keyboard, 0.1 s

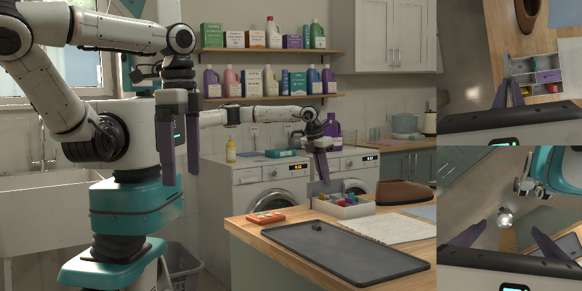R -77 147 836, 0 100 0, 27 0 96, 128. L 383 317 1545, 22 97 11, 43 0 -90, 11. Base. Camera 1279, 0 11 99, 100 4 0

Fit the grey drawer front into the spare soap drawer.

L> f2 x11
